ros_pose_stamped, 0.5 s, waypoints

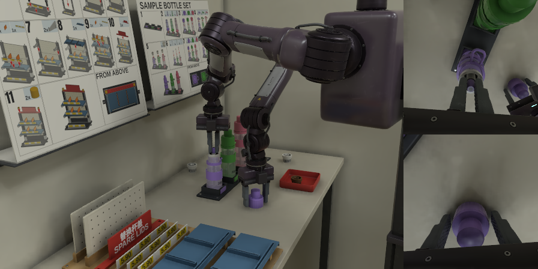R 384 5 17, 0 0 -100, -46 -89 0, 63. L 557 7 168, 0 0 -100, -89 -45 0, 11. Base. Camera -309 1111 632, 61 -74 -28, -77 -63 -3
right_pose: {position: {x: 0.3843, y: 0.0055, z: 0.0171}, orientation: {x: -0.972, y: 0.236, z: 0.000, w: 0.002}}
right_gripper: {position: 0.0626}
left_pose: {position: {x: 0.5567, y: 0.0072, z: 0.1679}, orientation: {x: -0.852, y: 0.524, z: 0.000, w: 0.001}}
left_gripper: {position: 0.0114}
base: {forward: 0.0000, left: 0.0000, turn_left: 0.000}

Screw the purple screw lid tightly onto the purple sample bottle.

right_pose: {position: {x: 0.3844, y: 0.0054, z: 0.0169}, orientation: {x: -0.972, y: 0.236, z: -0.001, w: 0.001}}
right_gripper: {position: 0.0397}
left_pose: {position: {x: 0.5565, y: 0.0072, z: 0.1678}, orientation: {x: -0.851, y: 0.525, z: -0.002, w: 0.000}}
left_gripper: {position: 0.0284}
base: {forward: 0.0003, left: 0.0000, turn_left: 0.000}
